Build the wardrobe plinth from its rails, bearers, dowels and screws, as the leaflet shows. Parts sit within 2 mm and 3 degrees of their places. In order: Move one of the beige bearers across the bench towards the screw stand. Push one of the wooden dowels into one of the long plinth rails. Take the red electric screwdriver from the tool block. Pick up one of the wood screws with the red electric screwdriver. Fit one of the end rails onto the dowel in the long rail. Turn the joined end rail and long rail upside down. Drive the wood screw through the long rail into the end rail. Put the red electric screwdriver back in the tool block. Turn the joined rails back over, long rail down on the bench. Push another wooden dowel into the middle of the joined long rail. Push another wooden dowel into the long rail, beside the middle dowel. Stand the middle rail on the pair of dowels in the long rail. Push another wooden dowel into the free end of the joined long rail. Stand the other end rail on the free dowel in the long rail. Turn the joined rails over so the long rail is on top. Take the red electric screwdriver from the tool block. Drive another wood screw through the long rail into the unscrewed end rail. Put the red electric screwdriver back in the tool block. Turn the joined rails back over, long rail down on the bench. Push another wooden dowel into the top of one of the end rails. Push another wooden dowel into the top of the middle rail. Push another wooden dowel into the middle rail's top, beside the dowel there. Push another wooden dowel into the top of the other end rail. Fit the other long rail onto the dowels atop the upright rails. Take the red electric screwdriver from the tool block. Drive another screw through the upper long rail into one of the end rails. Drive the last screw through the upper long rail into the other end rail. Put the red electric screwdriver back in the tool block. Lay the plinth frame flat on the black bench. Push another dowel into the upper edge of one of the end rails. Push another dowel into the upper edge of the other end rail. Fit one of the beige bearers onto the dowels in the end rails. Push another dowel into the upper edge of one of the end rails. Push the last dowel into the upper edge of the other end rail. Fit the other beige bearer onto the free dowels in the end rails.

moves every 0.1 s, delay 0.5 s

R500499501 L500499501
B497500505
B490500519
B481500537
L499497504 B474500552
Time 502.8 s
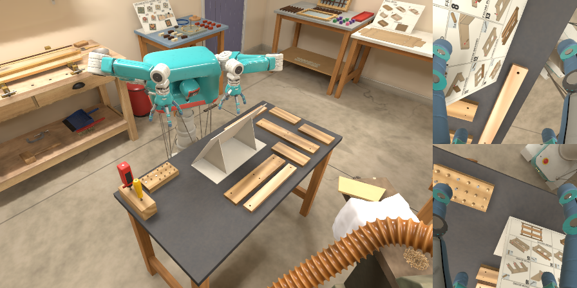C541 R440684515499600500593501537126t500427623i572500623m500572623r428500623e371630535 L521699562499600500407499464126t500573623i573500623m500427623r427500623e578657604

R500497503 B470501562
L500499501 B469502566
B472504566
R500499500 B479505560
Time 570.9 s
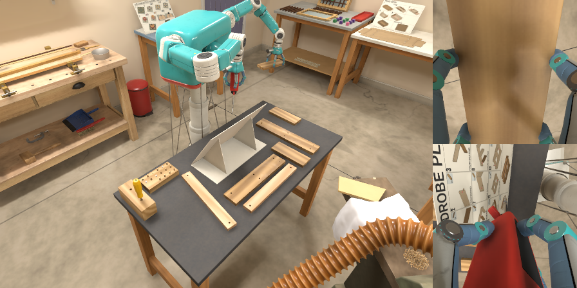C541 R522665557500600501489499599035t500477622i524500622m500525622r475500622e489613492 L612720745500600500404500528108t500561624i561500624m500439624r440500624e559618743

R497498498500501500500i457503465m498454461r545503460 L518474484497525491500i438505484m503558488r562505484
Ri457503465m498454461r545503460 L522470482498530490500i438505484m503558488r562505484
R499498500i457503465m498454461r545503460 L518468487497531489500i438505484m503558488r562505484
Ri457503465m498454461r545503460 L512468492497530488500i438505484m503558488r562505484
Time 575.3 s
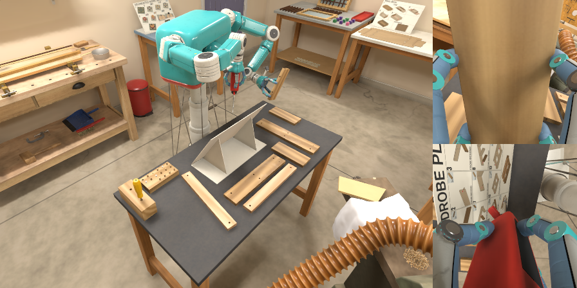C541 R522665557500600501489499599035t500476622i524500622m500525622r475500622e490613492 L586711617574510434474413458108t500560624i561500624m500439624r440500624e585656689

Ri457503465m498454461r545503460 L497517498i438506484m504555489r561507484
Ri457503465m498454461r545503460 Li438506483m504555489r561507484
Ri457503465m498454461r545503460 L500499501i438506484m504555490r561507485
Ri457503465m498454461r545503460 Li438507484m504555490r561507485
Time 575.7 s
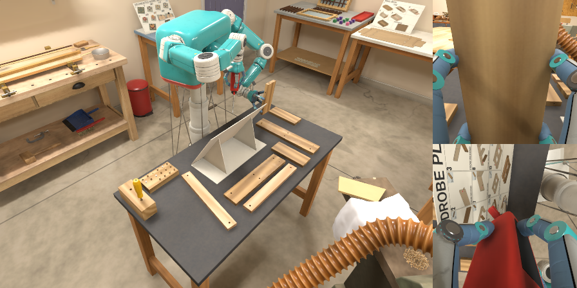C541 R522665557500600501489499599035t500476622i524500622m500525622r475500622e490613492 L573724602572500431452428450108t500561624i561500624m500439624r440500624e574674674

Ri457503465m498454461r545503460 Li438507484m504555490r561507485
Ri457503465m498454461r545503460 Li438507484m504555490r561507485
Ri457503465m498454461r545503460 L499500501i438507484m504555490r561507485
Ri457503465m498454461r545503460 L500504501i438507484m504555490r561507485
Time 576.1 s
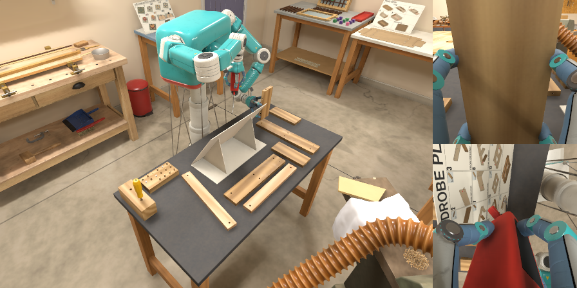C541 R522665557500600501489499599035t500476622i524500622m500525622r475500622e490613492 L573728601571500430451429449108t500560624i561500624m500439624r440500624e572677673

Ri457503465m498454461r545503460 L501508502499499499500i438507484m504555490r561507485
Ri457503465m498454461r545503460 L501509502i438507484m504555490r561507485
Ri457503465m498454461r545503460 L500508502i438507484m504555490r561507485
Ri457503465m498454461r545503460 L500506501i438507484m504555490r561507485
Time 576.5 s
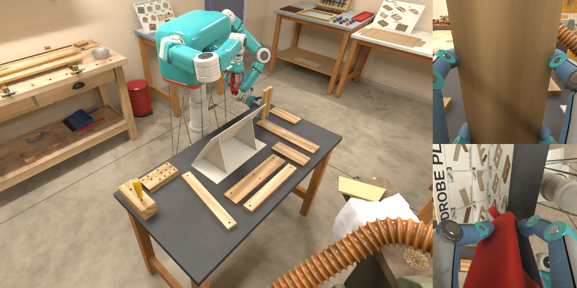C541 R522665557500600501489499599035t500476622i524500622m500525622r475500622e490613492 L573729601571500430451429449108t500560624i561500624m500439624r440500624e572677673

Ri457503465m498454461r545503460 L500505501i438507484m504555490r561507485
Ri457503465m498454461r545503460 L499505501i438507484m504555490r561507485
Ri457503465m498454461r545503460 L499505500i438507484m504555490r561507485
Ri457503465m498454461r545503460 L499505501i438507484m504555490r561507485
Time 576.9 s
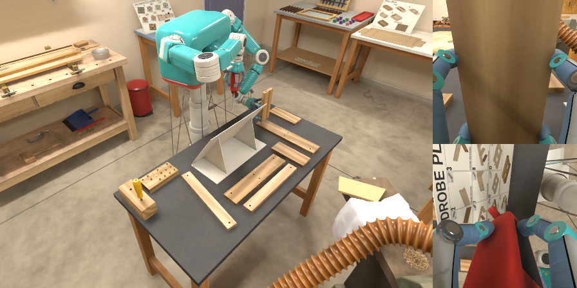C541 R522665557500600501489499599035t500476622i524500622m500525622r475500622e490613492 L573732602572499431451429449108t500560624i561500624m500439624r440500624e570679673

Ri457503465m498454461r545503460 L499504501i438507484m504555490r560507485
Ri457503465m498454461r545503460 Li438507484m504555490r560507485
Ri457503465m498454461r545503460 L499503501i438507484m504554490r560507485
Ri457503465m498454461r545503460 Li438507484m504554490r560507485
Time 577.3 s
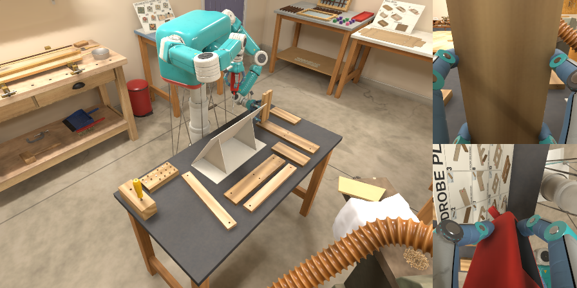C541 R522665557500600501489499599035t500476622i524500622m500525622r475500622e490613492 L574735602572499431450429450108t500561624i561500624m500439624r440500624e568681673

Ri457503465m498454461r545503460 Li438507484m504554490r560508485
Ri457503465m498454461r545503460 L499503501i438507484m504554490r560508485
Ri457503465m498454461r545503460 L499506501i438507484m505554490r560508485
Ri457503465m498454461r545503460 L499510501i438507484m505554490r560508485
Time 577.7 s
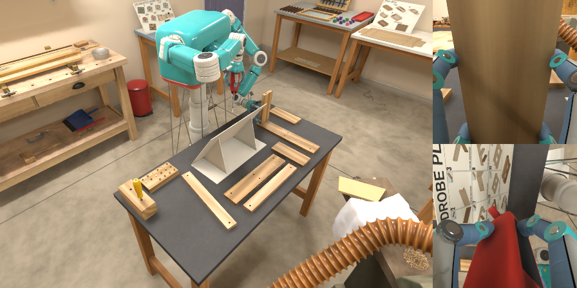C541 R521665557500600501489499599035t500476622i524500622m500525622r475500622e490613492 L574736602572499431450429450108t500561624i561500624m500439624r440500624e568682673

Ri457503465m498454461r545503460 L499513501i438507484m505554490r560508485
Ri457503465m498454461r545503460 L498514501m500562485r562500483
Ri457504465m498454461r545503459 L498515501
Ri457504465m498454461r545503459 L498516501502500501500
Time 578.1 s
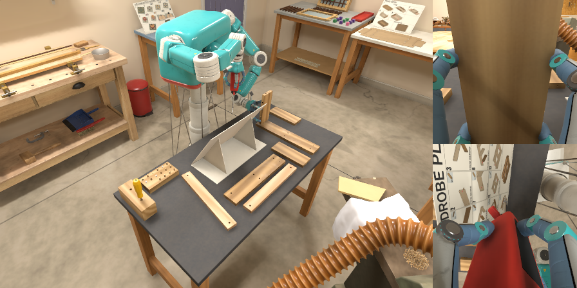C541 R521665557500600501489499599035t500476622i524500622m500525622r475500622e490613492 L574737602572498431450429450108t500561624i561500624m500439624r440500624e567682673

Ri457504465m498454461r545503460
Ri457504465m498454461r545503460
Ri457504465m498454461r545503459
Ri457504465m498454461r545503459
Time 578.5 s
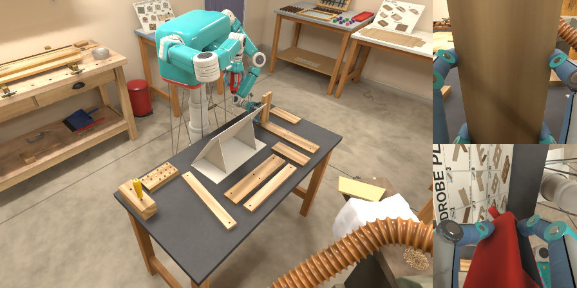C541 R521665557500600501489499599035t500476622i524500622m500525622r475500622e490613492 L574739602572497431450429450108t500561624i561500624m500439624r440500624e566683672

Ri457504465m498454461r545503459 L498512501
Ri457504465m498454461r545503460 L498514501
Ri457504465m498454461r545503460 L498515502
Ri457504465m498454461r545503459
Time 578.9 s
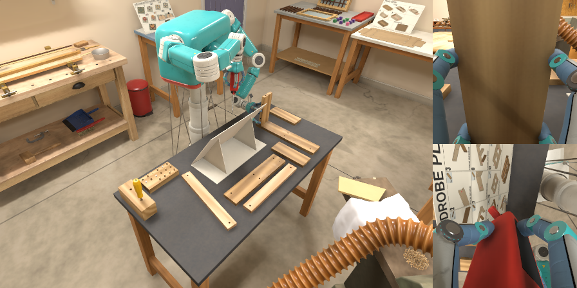C541 R521665557500600501489499599035t500476622i524500622m500525622r475500622e490613492 L574740602572497431450429450108t500561624i561500624m500439624r440500624e565684672

Ri457504465m498454461r545503459
Ri457504465m498454461r545503459
Ri457504465m498454461r545503459 L498512502
Ri457504465m498454461r545503459 L498505502
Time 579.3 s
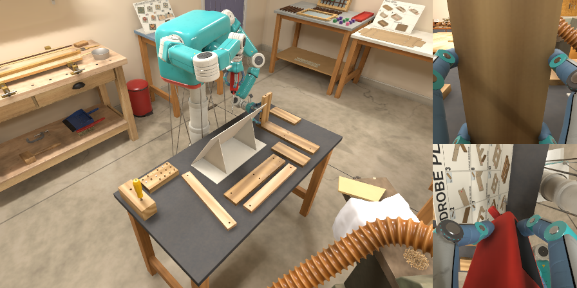C541 R521665557500600501489499599035t500476622i524500622m500525622r475500622e490613492 L574740602572497431450429451108t500561624i561500624m500439624r440500624e564684672

Ri457504465m498454461r545503459 L498498502
Ri457504465m498454461r545503459 L498498501
Ri457504465m498454461r545503459
Ri457504465m498454461r545503459
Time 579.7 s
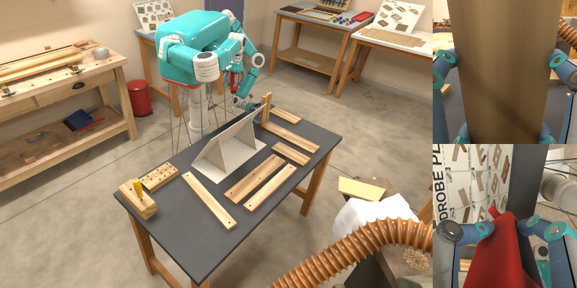C541 R521665557500600501489499599035t500476622i524500622m500525622r475500622e490613492 L574740602572497431450429450108t500561624i561500624m500439624r440500624e564684672

Ri457504465m498454461r545503459
Ri457504465m498454461r545503459 L499496501e503496498
Ri457504465m498454461r545503459 L498486501e509491499
Ri457504465m498454461r545503459 L499473500501500501500
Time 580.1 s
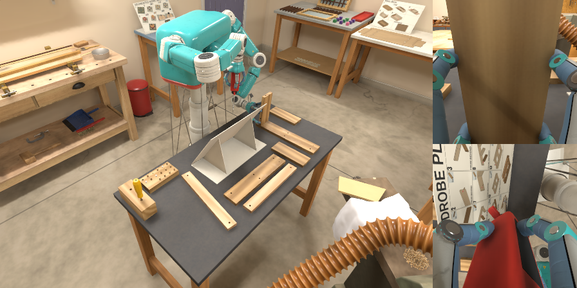C541 R522665557500600501489499599035t500476622i524500622m500525622r475500622e490613492 L574739602572499431450429449108t500560624i561500624m500439624r440500624e565684672

Ri457504465m498454461r545503459 L501460498502500504500
Ri457504465m498454461r545503459 L502449496504500506500
Ri457504465m498454461r545503459 L503442495506500509500e530460506
Ri457504465m498454461r545503459 L503440494507499511500e529455505
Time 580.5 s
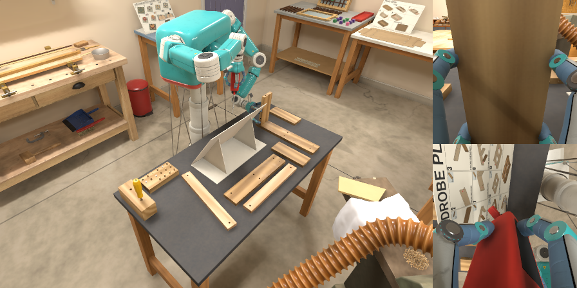C541 R522665557500600501489499599035t500476622i524500622m500525622r475500622e490613492 L573738602572500431451429449108t500560624i561500624m500439624r440500624e567682672

Ri457504465m498454461r545503459 L504438492508500512500e526452503
Ri457504465m498454461r545503459 L505438491509500513500e523449502
Ri457504465m498454461r545503459 L507438490509500514500e520444501
Ri457504465m498454461r545503459 L508440489510500515500
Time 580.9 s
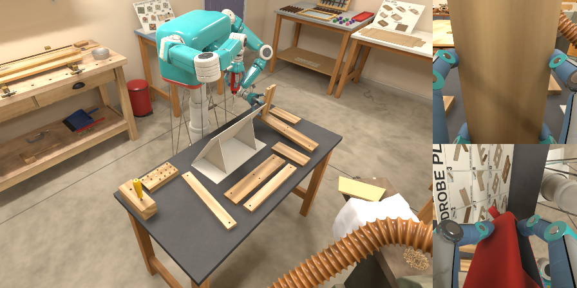C541 R522665557500600501489499599035t500476622i524500622m500525622r475500622e490613492 L574719601572514432459429442108t500560624i561500624m500439624r440500624e579668676

Ri457504465m498454461r545503459 L509441487511500515500
Ri457504465m498454461r545503459 L510443486512500516500
Ri457504465m498454461r545503459 L511447485512498517500
Ri457504465m498454461r545503459 L512451484512496518500
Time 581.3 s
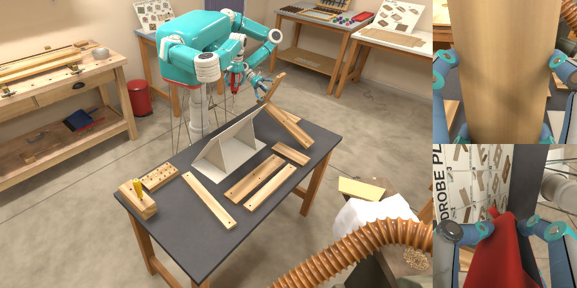C541 R522665557500600501489499599035t500476622i524500622m500525622r475500622e490613492 L577694597566541437475432431108t500560624i561500624m500439624r440500624e590644677

Ri457504465m498454461r545503459 L511458482510491518500
Ri457504465m498454461r545503459 L508466482508485517500
Ri457504465m498454461r545503459 L507476483507481515500
Rt500529482i457504465m498454461r545503459 L507480485506479515500
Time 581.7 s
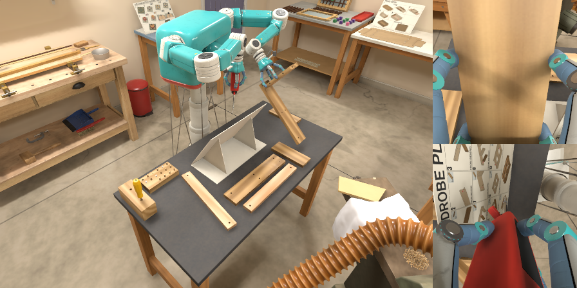C541 R522665557500600501489499599035t500476622i524500622m500525622r475500622e490613492 L581672591552568449492444418108t500560624i561500624m500439624r440500624e593616676

Ri457504465m498454461r545503459 L508484488505478515500
Ri457504465m498454461r545503459 L510488490504479515500
Ri457504465m498454461r545503459 L510491491502478515500
Ri457504465m498454461r545503459 L510494493501477514500
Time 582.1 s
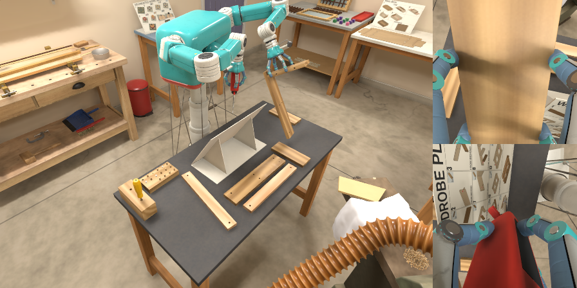C541 R522665557500600501489499599035t500476622i524500622m500525622r475500622e490613492 L586658584539587469523458412108t500560624i561500624m500439624r440500624e590603667

Ri457504465m498454461r545503459 L509496495500476512500
Ri457504465m498454461r545503459 L507498497499476511500
Ri457504465m498454461r545503459 L504499497498475509500
Ri457504465m498454461r545503459 L501500498498474506500
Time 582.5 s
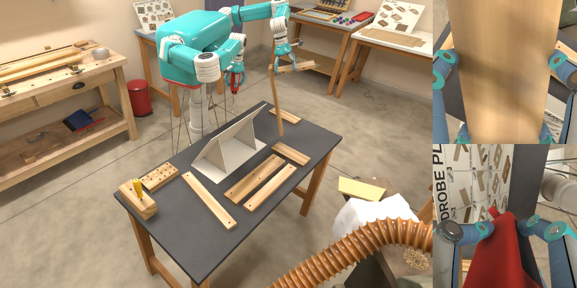C541 R522665557500600501489499599035t500476622i524500622m500525622r475500622e490613492 L589654579527595485554473421108t500560624i561500624m500439624r440500624e588602659

Ri457504465m498454461r545503459 L500499499498474505500
Ri457504465m498454461r545503459 L499498499497474504500e499498498
Ri457504465m498454461r545503459 L497499499497474503500
Ri457504465m498454461r545503459 L497499499497473503500
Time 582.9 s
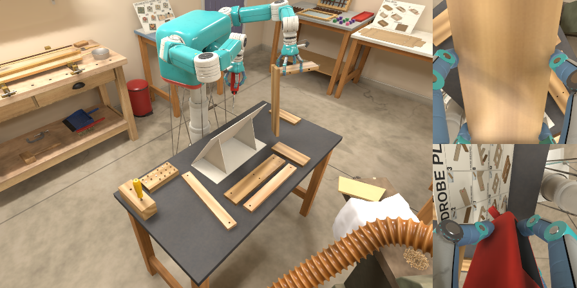C541 R522665557500600501489499599035t500476622i524500622m500525622r475500622e490613492 L593654577512599493586486451108t500560624i561500624m500439624r440500624e586605652

Ri457504465m498454461r545503459 L497499499497473504500
Ri457504465m498454461r545503459 L496498500496474503500
Ri457504465m498454461r545503459 L495499500496474502500
Ri457504465m498454461r545503459 L495499500496473502500e501499504
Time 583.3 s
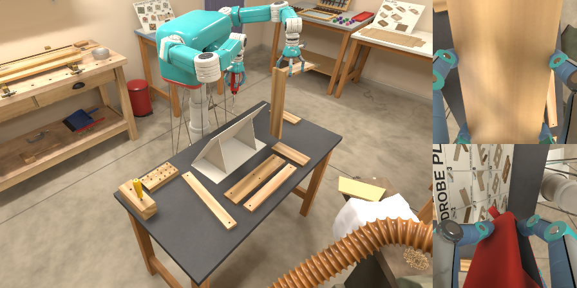C541 R522665557500600501489499599035t500476622i524500622m500525622r475500622e490613492 L593655576509599495599490489108t500560624i561500624m500439624r440500624e586605651

Ri457504465m498454461r545503459 L494500500494473502500e502499505
Ri457504465m498454461r545503459 L493502500493474502500e503500509
Ri457504465m498454461r545503459 L492505502491475502500e504501511
Ri457504465m498454461r545503459 L492507504489475501500
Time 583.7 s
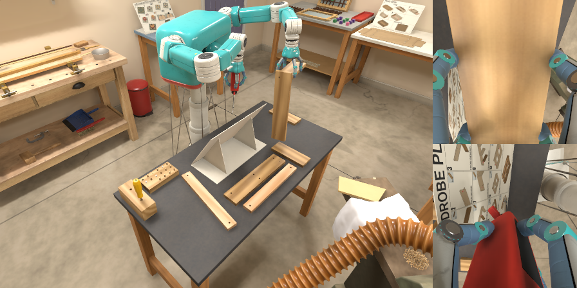C541 R522665557500600501489499599035t500476622i524500622m500525622r475500622e490613492 L592657575508600494595494529108t500560624i561500624m500439624r440500624e586606650

Ri457504465m498454461r545503459 L491511505487476500500
Ri457504465m498454461r545503459 L489515506485477498500
Ri458504465m498454461r545503459 L487520506484478497500
Ri458504465m498454461r545503459 L486523506483479496500
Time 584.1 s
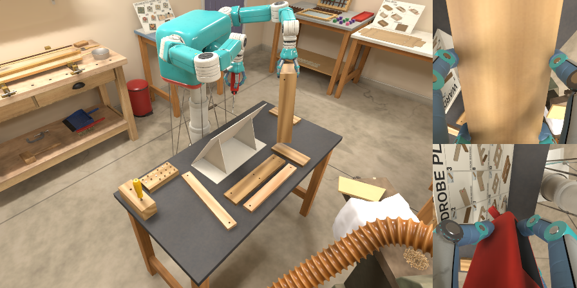C541 R522665557500600501489499599035t500476622i524500622m500525622r475500622e490613492 L590659575509599490579499561108t500560624i561500624m500439624r440500624e587606652

Ri457504465m498454461r545503459 L483528504483479494500
Ri457504465m498454461r545503459 L482531502484479493500
Ri458504465m498454461r545503459 L482537501483480491500
Ri458504465m498454461r545503459 L483542501482482489500
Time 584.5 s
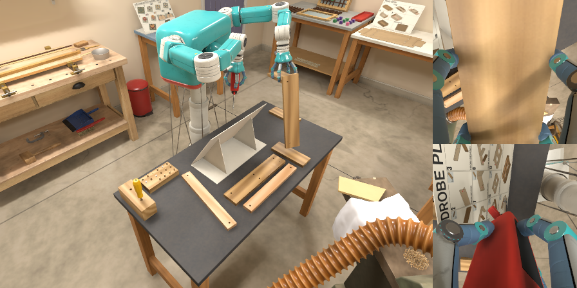C541 R522665557500600501489499599035t500476622i524500622m500525622r475500622e490613492 L586667577518595474550514586108t500560624i561500624m500439624r440500624e590609661

Ri458504465m498454461r545503459 L484548502481488487500
Ri457504465m498454461r545503459 L487550504481494485500
Ri458504465m498454461r545503459 L489542505479498483500e488555502
Ri458504465m498454461r545503459 L491530504478500481500e486548503
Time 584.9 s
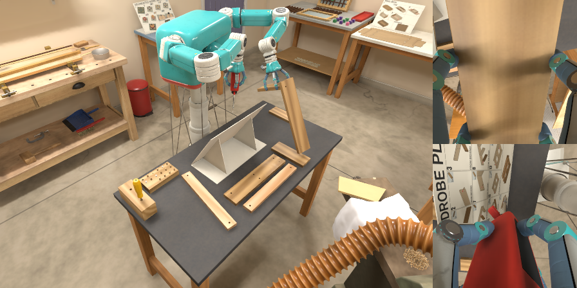C541 R522665557500600501489499599035t500476622i524500622m500525622r475500622e490613492 L580682577538584462524531592108t500560624i561500624m500439624r440500624e591621661

Ri458504465m498454461r545503459 L492521502477500480500e484545502
Ri458504465m498454461r545503459 L493519501478500480500e481544501
Ri458504465m498454461r545503459 L496518498478500480500e478540498
Ri458504465m498454461r545503459 L498518496479501480500e476537494
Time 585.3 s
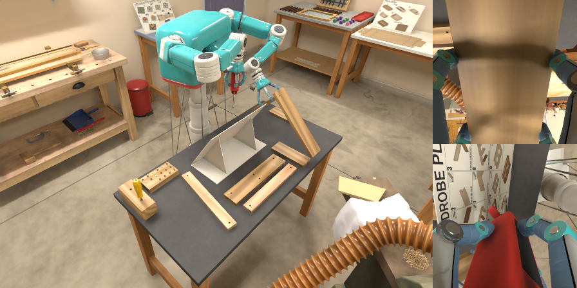C541 R522665557500600501489499599035t500476622i524500622m500525622r475500622e490613492 L576702578555567450519548585108t500560624i561500624m500439624r440500624e588639658

Ri458504465m498454461r545503459 L499515496482501482500e477531493
Ri458504465m498454461r545503459 L500511497486501486500e480524493
Ri458504465m498454461r545503459 L500505498491500491500
Ri458504465m498454461r545503459
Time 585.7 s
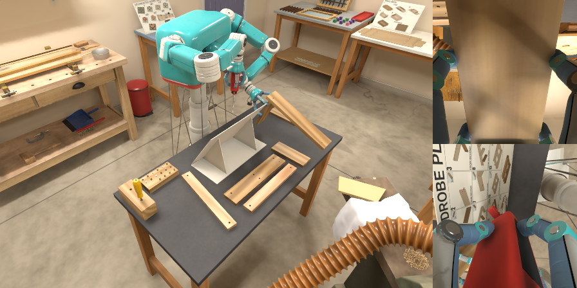C541 R522665557500600501489499599035t500476622i524500622m500525622r475500622e490613492 L573713578569527433536567565108t500560624i561500624m500439624r440500624e579663659

Ri458504465m498454461r545503459
Ri458504465m498454461r545503459 L499496501498500498500
Ri458504465m498454461r545503459
Ri458504465m498454461r545503459
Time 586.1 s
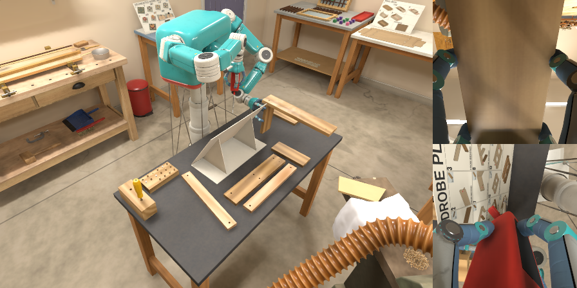C541 R522665557500600501489499599035t500476622i524500622m500525622r475500622e490613492 L574719576571501430549570551108t500560624i561500624m500439624r440500624e571672656

Ri458504465m498454461r545503459 L500498501
Ri458504465m498454461r545503459 L500503501
Ri458504465m498454461r545503459 L500510502498499498500
Ri458504465m498454461r545503459 L500513502
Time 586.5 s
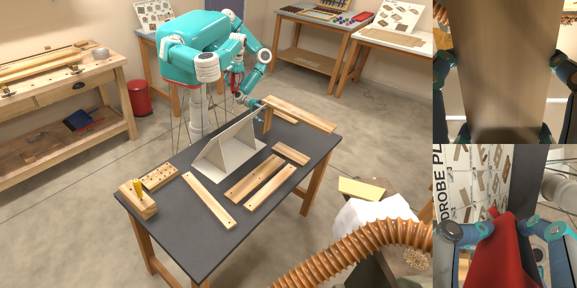C541 R522665557500600501489499599035t500476622i524500622m500525622r475500622e490613492 L573719576571501430549571551108t500560624i561500624m500439624r440500624e571673656

Ri458504465m498454461r545503459 L500512501498499498500
Ri458504465m498454461r545503459 L499510501
Ri458504465m498454461r545503459 L499508501
Ri458504465m498454461r545503459 L499505501
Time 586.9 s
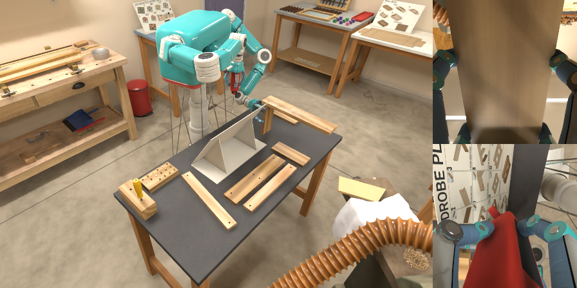C541 R522665557500600501489499599035t500476622i524500622m500525622r475500622e490613492 L574721576572501430549571551108t500560624i561500624m500439624r440500624e570674656

Ri458504465m498454461r545503459
Ri458504465m498454461r545503459
Ri458504465m498454461r545503459
Ri458504465m498454461r545503459 Lm499562484
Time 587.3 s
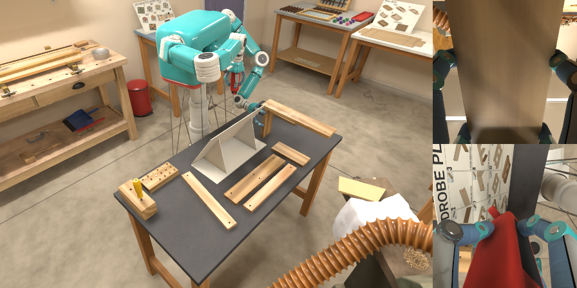C541 R522665557500600501489499599035t500476622i524500622m500525622r475500622e490613492 L574726577572500431549571551108t500560624i561500624m500439624r440500624e567677656

Ri458504465m498454461r545503459
Ri458504465m498454461r545503459
Ri458504465m498454461r545503459 Lm499562484
Ri458504465m498454461r545503459 Lm499562484
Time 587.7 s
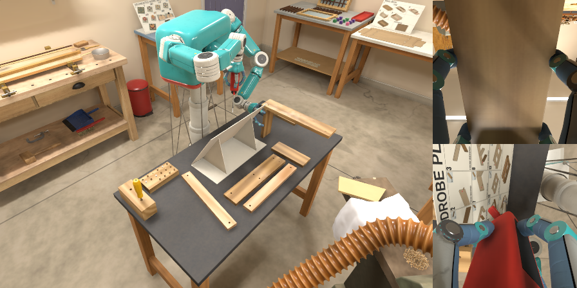C541 R521665557500600501489499599035t500476622i524500622m500525622r475500622e490613492 L574726577572499431549570551107t500560624i561500624m500439624r440500624e567677656

Ri458504465m498454461r545503459 Lm499562484
Ri458504465m498454461r545503459 Lm499562484
Ri458504465m498454461r545503459 Lm499562484
Ri458504465m498454461r545503459 Lm499562484
R508496502i458504465m498454461r545503459 Lm499562484
R518492506i458504465m498454461r545503459 Lm499562484
R531488510i458504465m498454461r545503459 Lm499562484
R542484513i458504465m498454461r545503459 Lm499562484
R549482515i458504465m498454461r545503459 Lm499562484
R552481516i458504465m498454461r545503459 Lm498562484
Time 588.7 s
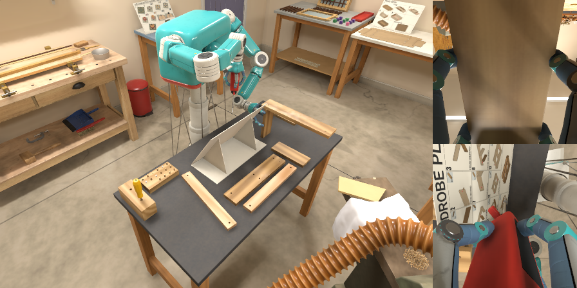C541 R521665557500600501489499599035t500476622i524500622m500525622r475500622e490613492 L574726577572499431549571551107t500560624i561500624m500439624r440500624e567678656

R553481516500500499500i458504465m498454461r545503459 Lm498562484
R553480516i458504465m498454461r545503459 Lm498562484
R550486515i458504465m498454461r545503459 Lm498562484
R545495514i458504465m498454461r545503459 Lm498562484
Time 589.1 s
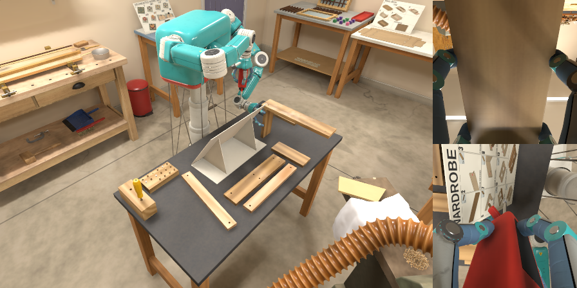C541 R537660562499600501489499599035t500476622i524500622m500525622r475500622e501611502 L574726577572499431549571551107t500560624i561500624m500439624r440500624e567678656

R531506509i458504465m498454461r545503459 Lm498562484
R514515503i458504465m498454461r545503459 Lm498562484
R503513500i458504465m498454461r545503459 Lm498562484
R500505500i458504465m498454461r545503459 Li438499484m498562484
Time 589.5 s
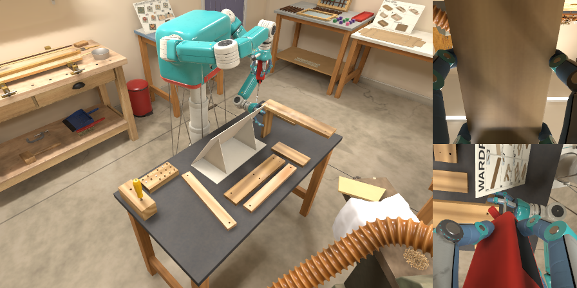C541 R560652569499600501489499599035t500476622i524500622m500525622r475500622e513607518 L574726577572499431549571551107t500560624i561500624m500439624r440500624e567678656

Ri458504465m498454461r545503459 Li438499484m498562484r562499483
Ri458504465m498454461r545503459 Li438499484m498562484r562499483
Ri458504465m498454461r545503459 Li438499484m498562484r562499483
Ri458504465m498454461r545503459 Li438499484m498562484r562499483
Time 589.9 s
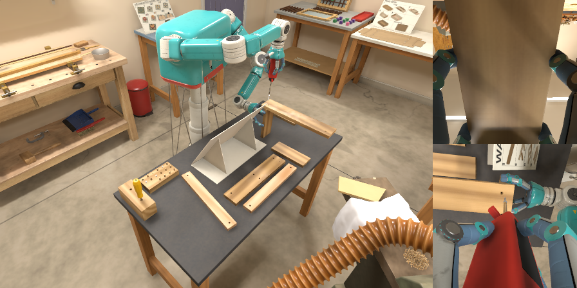C541 R571656572499600501489499599035t500476622i524500622m500525622r475500622e517609524 L574726577572499431549570551107t500560624i561500624m500439624r440500624e567678656

Ri458504465m498454461r545503459 Li438499484m498562484r562499483
R501498499i458504465m498454461r545503459 Li438499484m498562484r562499483
Ri458504465m498454461r545503459 Li438499484m498562484r562499483
R500498500i458504465m498454461r545503459 Li438499484m498562484r562499483
